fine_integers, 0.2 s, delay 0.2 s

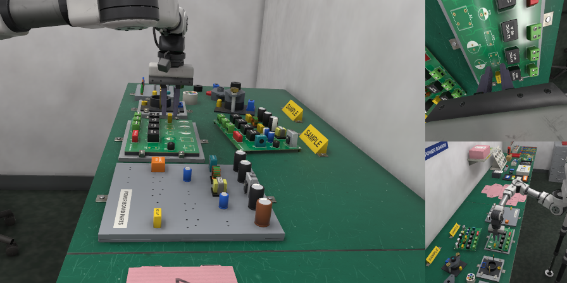R 654 218 49, 0 0 -100, -100 0 0, 18. Base. Camera 620 -818 342, 14 93 -34, 99 -12 7
65372,21826,4908,-22182,22237,5,1785,0,0,0

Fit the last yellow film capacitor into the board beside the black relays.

64718,10761,4900,-22182,22237,5,2085,-6,-25,-1
